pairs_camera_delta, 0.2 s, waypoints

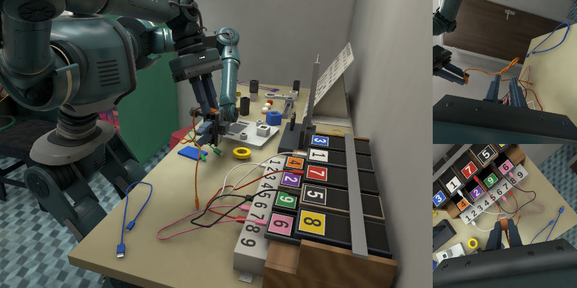R -15 -83 715, 30 93 20, -69 35 -63, 15. L -46 -17 865, -39 38 -84, -3 90 43, 22. Base. Camera 503, 1 -89 -45

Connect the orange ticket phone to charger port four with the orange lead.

R: position x=+13 y=-17 z=-12 rotation rx=-3.2 ry=-0.9 rz=-0.5 grip=-15 | L: position x=+0 y=+0 z=+0 rotation rx=+0.1 ry=+0.0 rz=-0.1 | base forward=+0 left=+0 turn_left=+0.0
